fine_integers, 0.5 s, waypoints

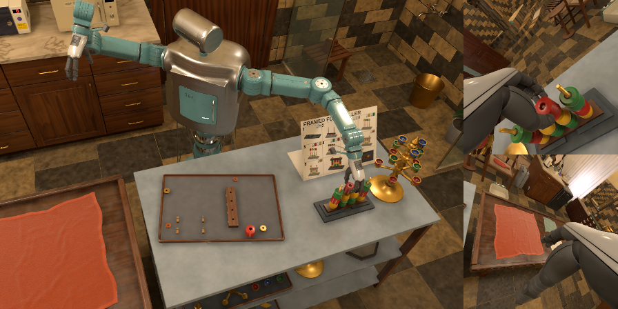R 445 -363 1315, 0 0 -100, 100 0 0, 96, tips 15 -12 123, 21 106 124, 4 106 125. L 294 786 969, 2 -1 -100, -72 -69 -1, 31, tips 15 -23 124, 24 -69 125, 6 -69 125. Base. Camera 1449 569 2281, -64 -18 -75, -35 94 7
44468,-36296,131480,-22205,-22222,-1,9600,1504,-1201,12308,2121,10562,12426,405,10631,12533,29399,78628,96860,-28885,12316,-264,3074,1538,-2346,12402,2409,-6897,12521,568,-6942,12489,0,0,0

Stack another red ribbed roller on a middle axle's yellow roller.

44470,-36299,131476,-22207,-22220,1,9600,1500,-1198,12309,2123,10560,12426,403,10630,12534,29405,78610,94903,-28876,12313,-274,1600,1694,-4128,11970,2209,-5797,12221,668,-6042,12189,1,0,0
